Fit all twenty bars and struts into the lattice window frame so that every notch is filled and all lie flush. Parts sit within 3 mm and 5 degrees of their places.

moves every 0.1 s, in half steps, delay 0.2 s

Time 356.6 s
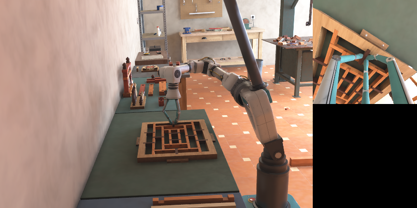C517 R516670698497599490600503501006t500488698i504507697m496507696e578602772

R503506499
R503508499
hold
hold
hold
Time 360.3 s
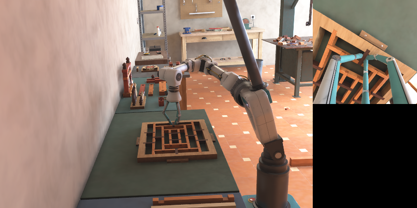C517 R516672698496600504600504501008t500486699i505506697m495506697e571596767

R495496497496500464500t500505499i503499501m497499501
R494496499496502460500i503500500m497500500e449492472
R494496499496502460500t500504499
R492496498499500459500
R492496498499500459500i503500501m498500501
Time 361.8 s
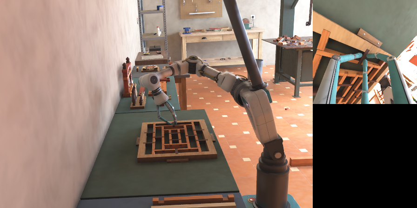C517 R516670698541591501591459501015t500483700i511507699m489507699e554596756

R501490498t500486500i514508501m486508501
R501478498i514507501m488506500
R499458497i506503500m494503500
R495432493499500502500i501501500m499501500
R487414486500500509500e503466490
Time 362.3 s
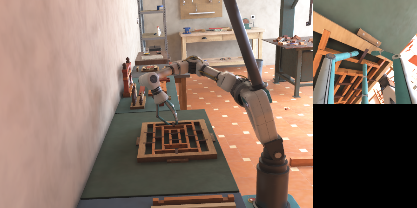C517 R516667699541591501591459501051t500469700i528516700m472516699e554595756

R466410469499500520500e498458481
R446418452501500534500e496450473
R430434439500500540500
R424448437500500545500
R429458441500500540500
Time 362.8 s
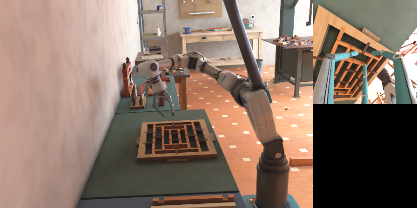C517 R509653693530596500596470501050t500468700i527516700m473516700e554588753

R440464449500500536500
R453474460499502529500
R465480471500500522500
R481488484
hold
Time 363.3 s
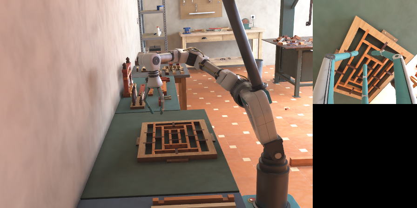C517 R493645682503600500600497501050t500468700i527516700m473516700e552581747

hold
R502498496
hold
hold
hold
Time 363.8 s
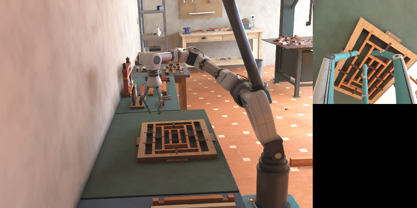C517 R491645682500600500600500501050t500468700i527516700m473516700e552580746

hold
hold
hold
hold
hold
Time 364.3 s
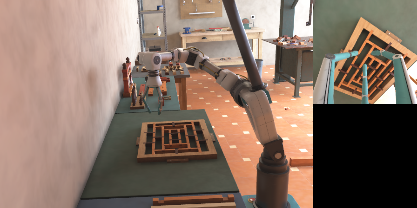C517 R491645681500600500600500501050t500468700i527516700m473516700e552580746

done
